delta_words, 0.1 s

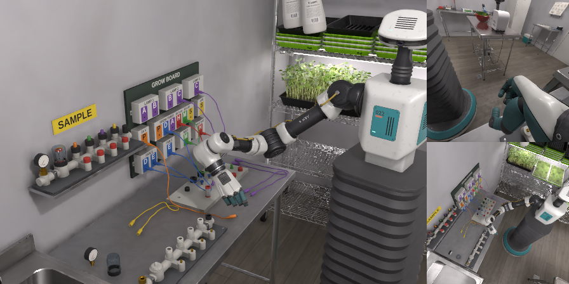R 106 839 1379, 43 89 16, 33 2 -94, 14, tips 17 26 106, 18 67 108, 7 43 74, -10 40 66, -21 39 60. Base. Camera 975, 0 40 92, 100 0 0

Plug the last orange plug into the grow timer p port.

R right 5 down 53 away 12 tipnear 1 ccw 4 tipright 2 open 1t500500500m500500500r500500499l500500500 B500500500
